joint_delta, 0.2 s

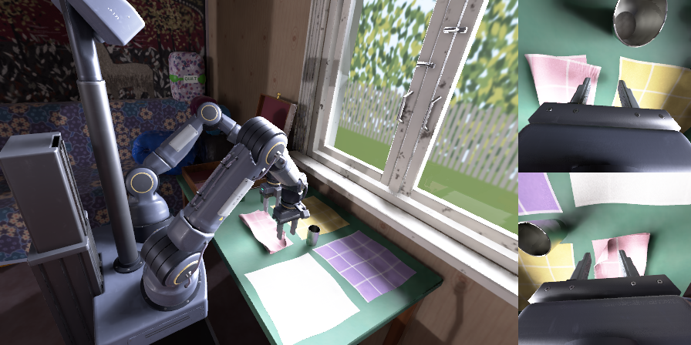R joints -18 42 -6 95 -21 50 -61, 488 -113 43, 0 0 -100, -100 1 0, 51. L joints -6 54 17 79 -38 61 -51, 545 68 32, 0 0 -100, 100 -2 0, 50. Torso joints 418. Base. Camera -26 -688 669, 49 75 -45, 85 -52 6

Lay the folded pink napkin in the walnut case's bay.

R498492499511499498502500 L492509499492500501506500 B500500500
